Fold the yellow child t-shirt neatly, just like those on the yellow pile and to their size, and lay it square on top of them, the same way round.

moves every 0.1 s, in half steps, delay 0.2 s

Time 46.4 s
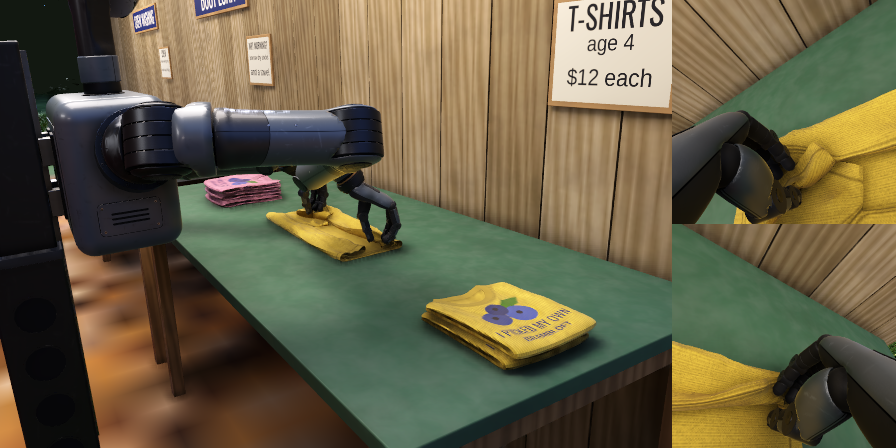C517 R518599565499600500600501507016t517531624i525563625m506563625r486564621e504529473 L478599621500600500432500427019t517471624i525436625m506436625r486436621e371562614

R494500499t500498500i500502500m500501500r500501500 L496498495t500502500i500498500m500498500r500498500
R494500499t500493500i501507500m500507500r499506500 L496498495t500506500i501494500m500494500r499494500
R494500499 L496500495
hold
Rr500502500
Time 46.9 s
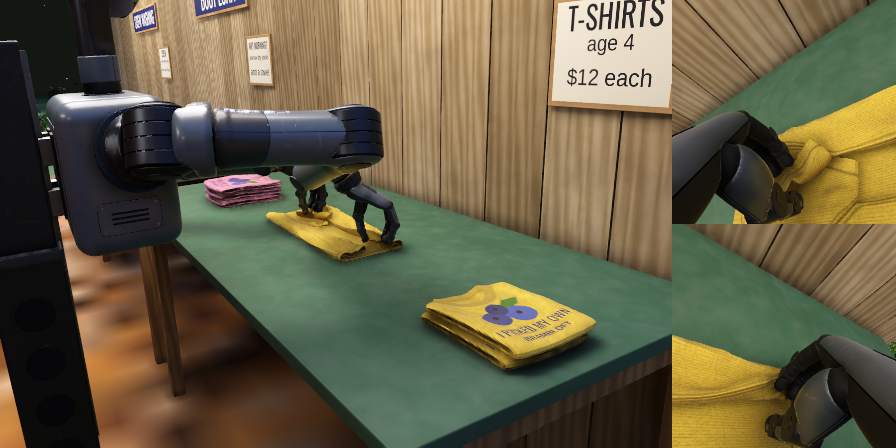C517 R516599564499600500600501507031t517524624i526571625m506571625r485570621e504530473 L477599619500600500432500427031t517477624i526429625m506429625r485429621e370562613

hold
hold
R501498498498496511500 L500500500491496508500
R502496497498490524500 L501500498482494515500
R505496496496488530500 L502498497480496518500
R502498497497488529500e504490486 L500498496480496518500
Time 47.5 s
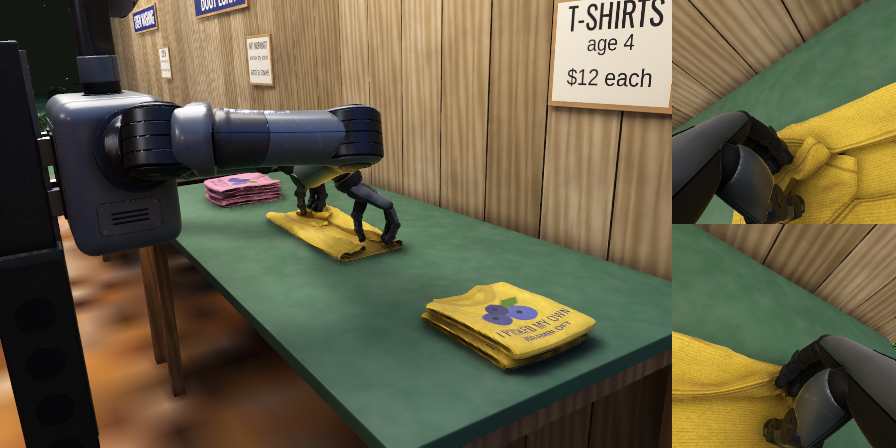C517 R516599564494600499599506509036t517521624i526573625m506573625r485573621e505530473 L476599619496600495433494426036t517479624i526427625m506427625r485427621e371562613

R498498496498490520500 L494498490486496513500
R492498493497492510500 L488498481492498507500
R489498491497492505500 L484498479495500504500
R489498491499492506500 L484498479495500504500
R492500491499492506500 L486500480495498504500
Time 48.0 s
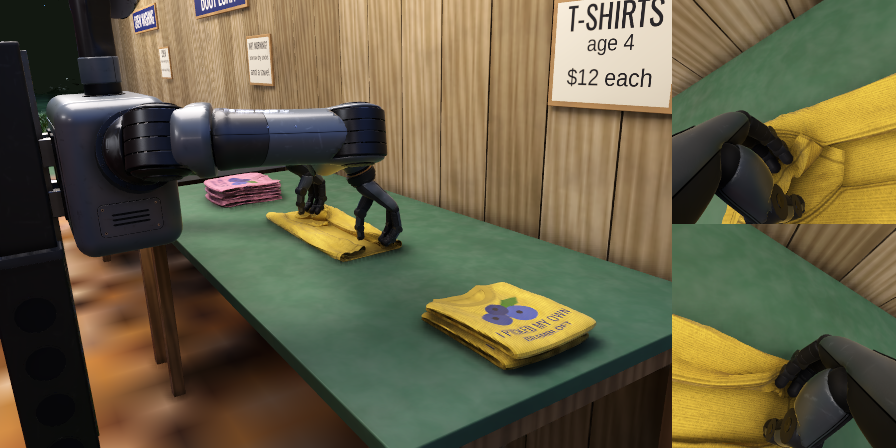C517 R515599562476597495595525518036t517521624i526573625m506573625r485573621e505528469 L474598616485597482437476426036t517479624i526427625m506427625r485427621e377562614

R492500491499492506500 L487500479495498504500
R491500492499492506500 L485500478495498504500
R491500492499492506500 L484500479495498504500
R491498492499492506500 L486500480495500504500
R491498492499492506500 L486500480494500506500e496496502
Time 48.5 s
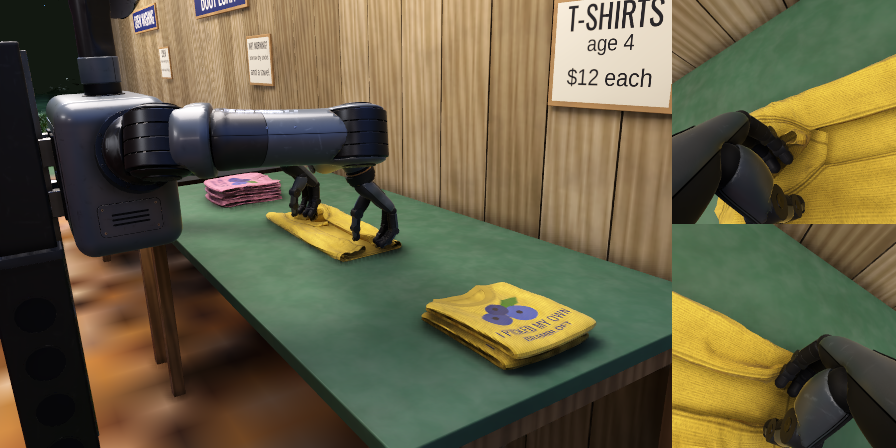C517 R512599560471595492592530525036t517521624i526573625m506573625r485573621e506528467 L470598610481596478439471426036t517479624i526427625m506427625r485427621e375562614

R491500492499492506500 L486500480493498505500
R491500492497492505500 L486498480495498504500
R491500492497492505500 L484500479495498504500
R491498492500494504500 L486498480495500504500
R492486493501496503500 L489486487496500502500
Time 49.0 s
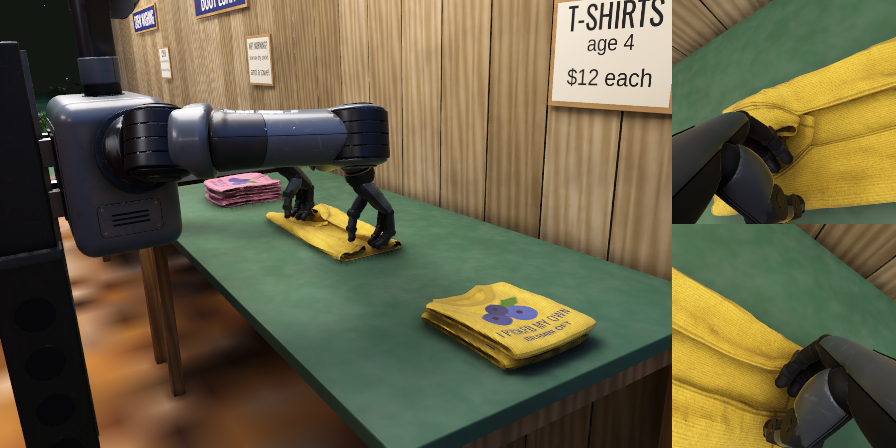C517 R509598558467594488588535531036t517521624i526573625m506573625r485573621e506528465 L466598604478594473441465427036t517479624i526427625m506427625r485427621e374562614

R496472495 L493472492
R495464497 L496466495
R495464497 L496464495e502474513
R497464498 L496466495e499460518
R496468500 L496468495e499468513
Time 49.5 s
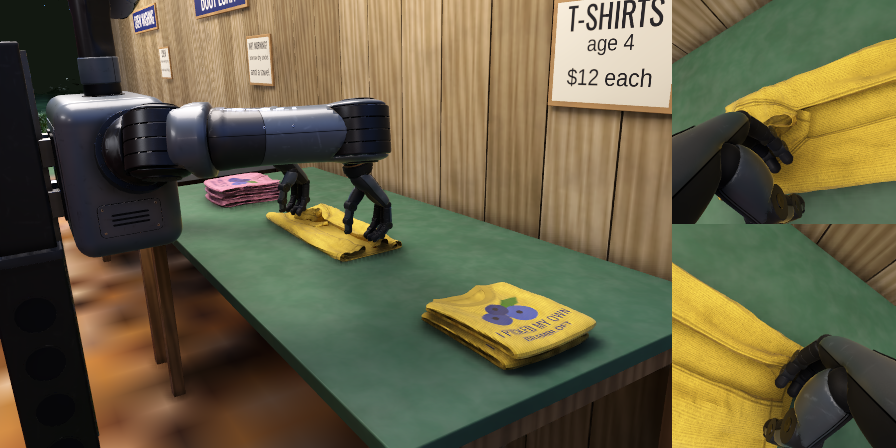C517 R507592556466593487587537534036t517521624i526573625m506573625r485573621e507526463 L464592601476593471442463428036t517479624i526427625m506427625r485427621e374561614

R497480501 L497480498
R500492500
L500500500
hold
hold
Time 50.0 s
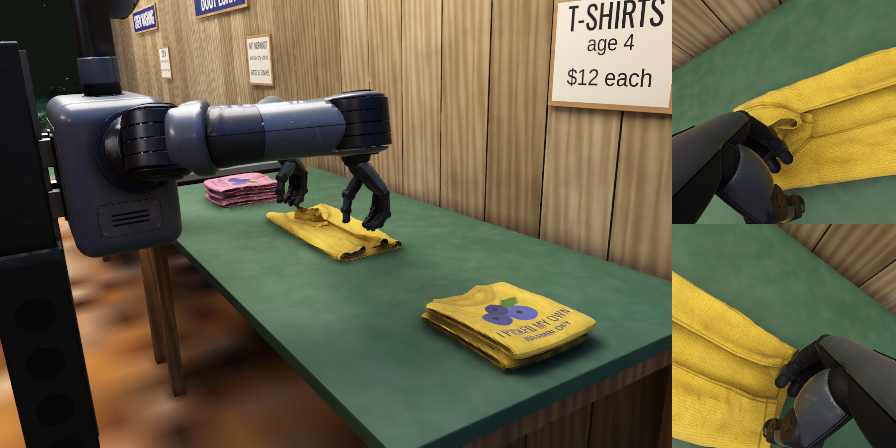C517 R507587556466593487587537534036t517521624i526573625m506573625r485573621e507523462 L463587601476593471442462428036t517479624i526427625m506427625r485427621e374555617

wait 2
R500500500500498500500 L523496513500504500500
R502500501500494500500 L545492526500508500500
R505500503503492499500 L554492531500510500500
R505500503504490498500 L554494531500510500500
R505500503504486498500 L546502532501510498500
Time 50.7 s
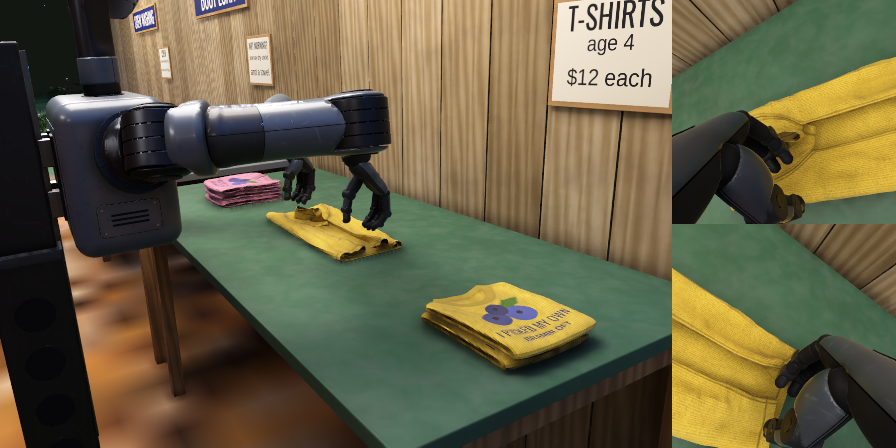C517 R507587556466593486586537536036t517521624i526573625m506573625r485573621e507523462 L469586604475593472439462430036t517479624i526427625m506427625r485427621e378555617

R505498503504484498500 L542512531501512498500
R507498504506482497500 L542518531500514500500
R509498505506480497500 L541522529500514500500
R510500503506478497500e501498491 L531536522
R510500503507478495500e501496487 L515548513
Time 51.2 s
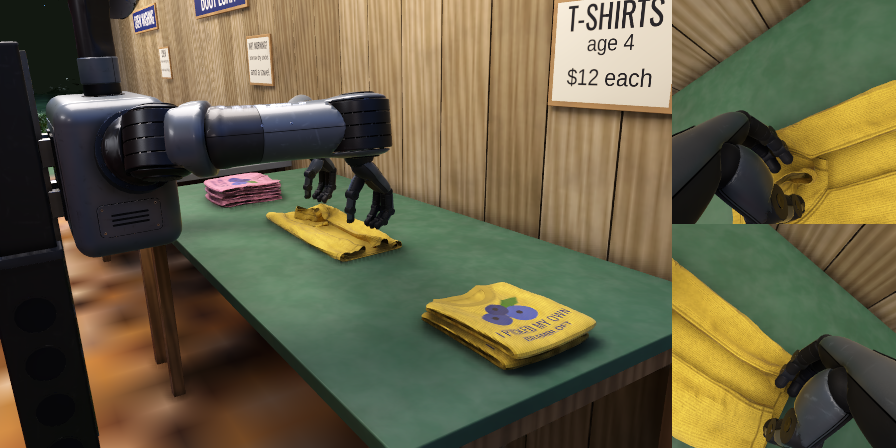C517 R509587557471595486581533549036t517521624i526573625m506573625r485573621e507523460 L482588613472592474432462438036t517479624i526427625m506427625r485427621e389555616

R509498505507478495500 L500542500
R509498505505478496500 L489526491
R509498505506478497500 L482512487
R509500505507478495500 L479504484
R509498505507478495500 L478502483500498500500
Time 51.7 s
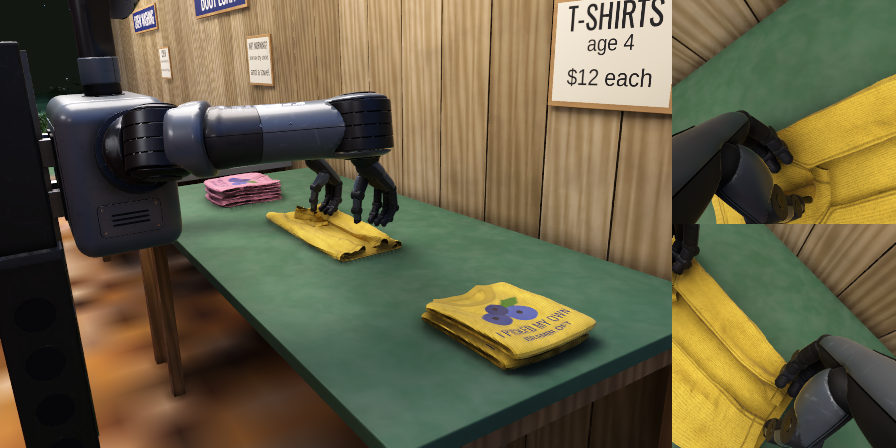C517 R512587559478596485569526567036t517521624i526573625m506573625r485573621e507523458 L483598614471593475430462439036t517479624i526427625m506427625r485427621e390558615

R509498505507478495500 L478500483
R509498505506478497500 L477500484500498500500
R509498505506478497500 L478500483500498500500
R510498503506478497500 L478500483500498500500
R510500503507478495500 L478500483500498500500
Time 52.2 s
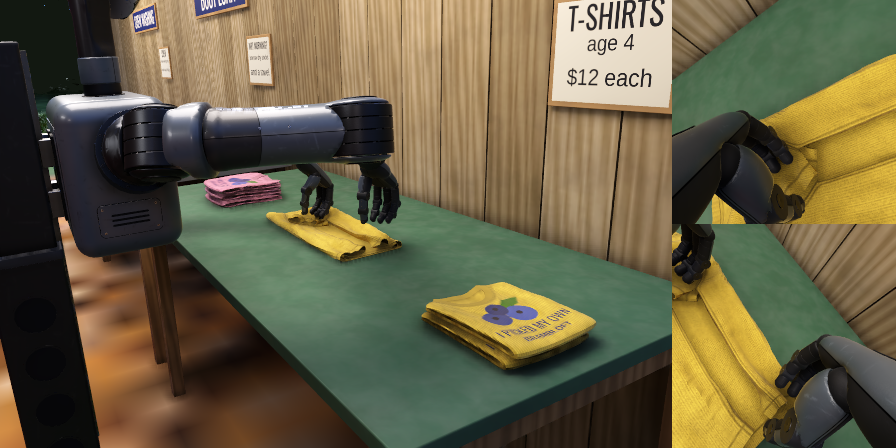C517 R514586560484598487555519582036t517521624i526573625m506573625r485573621e507525455 L477598610472593475431463438036t517479624i526427625m506427625r485427621e385559615

R509498505507478495500 L478500483
R509498505506478497500 L478500483
R510500503506478497500e500496493 L478500483500498500500
R510500503507480495500 L478500483e480494502
R509498505507478495500 L478500483499498502500
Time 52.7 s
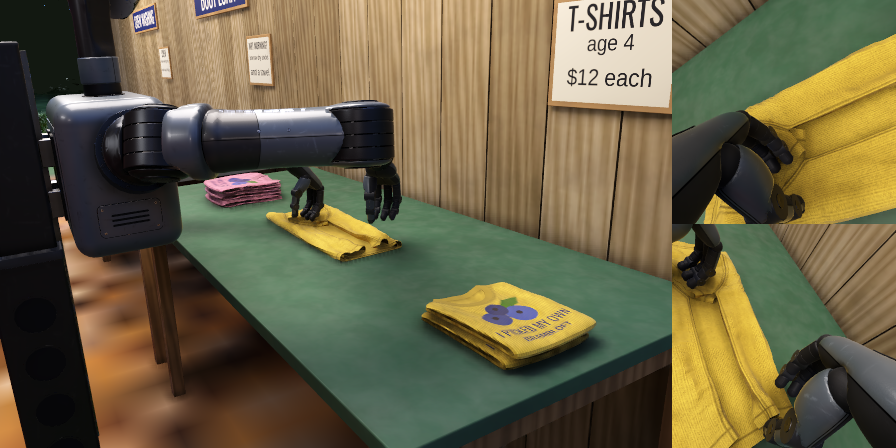C517 R517586562490599491537512592036t517521624i526573625m506573625r485573621e507526453 L471598605473593475432463437036t517479624i526427625m506427625r485427621e379559615

R509496505505478496500 L478500483
R509500505505478496500 L478502483500498500500
R509500505506480497500 L479498484
R507500504506482497500 L486486485502494497500
R508498502506484497500 L491472488506490494500
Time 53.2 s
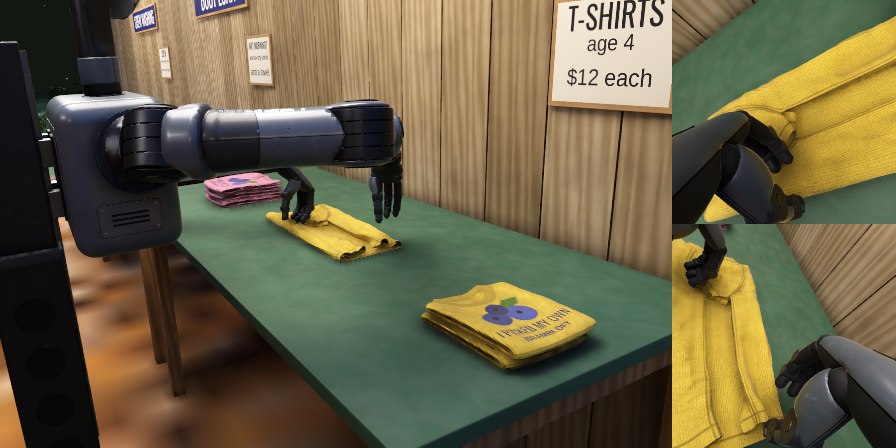C517 R520586563496600495518505598036t517521624i526573625m506573625r485573621e507526452 L465598600473593474433463436036t517479624i526427625m506427625r485427621e374558616

R506498501504486498500 L494464490508490493500
R505498503504488498500 L497464489508490493500
R503500502504490498500 L495464488508488493500
R502500501501494498500 L497468489507490492500
R503500499500496500500 L497480494505494496500
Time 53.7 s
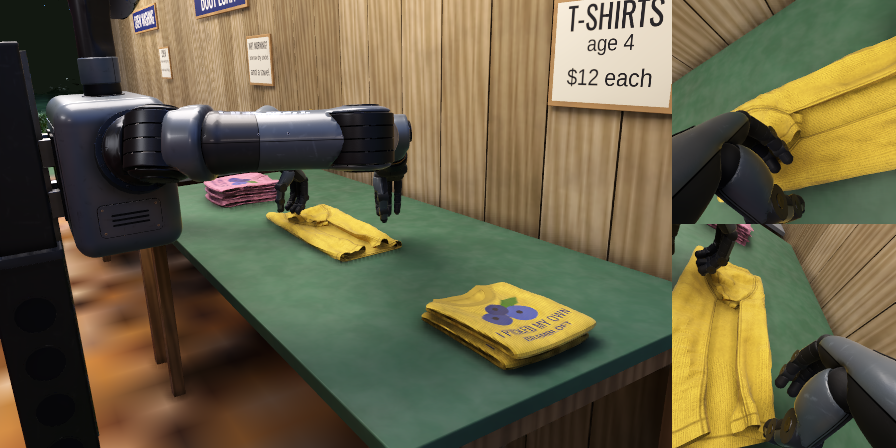C517 R522586564499600500504500600036t517521624i526573625m506573625r485573621e507527452 L464591597481596478437471428036t517479624i526427625m506427625r485427621e372557616

L499492497
R500500500
hold
hold
hold
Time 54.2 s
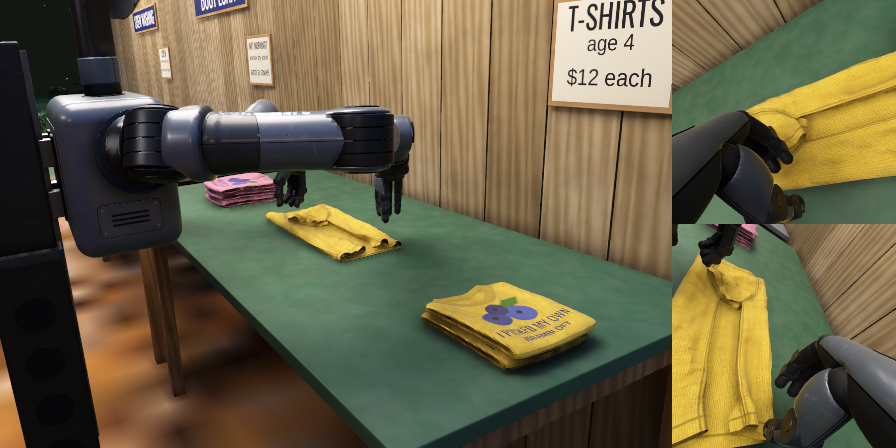C517 R522586564500600500501500600036t517521624i526573625m506573625r485573621e507527452 L463587596484597480439474425036t517479624i526427625m506427625r485427621e372556616

B500500501
R501500498 B500500502
R502500497500502500500 L503500499 B500500504
R501500494 L504500498500502500500 B500500506
R501500494 L505500496 B500500508
R505500491500502500500 L506500494 B500500510
R507500488 L508500493500502500500 B500500511
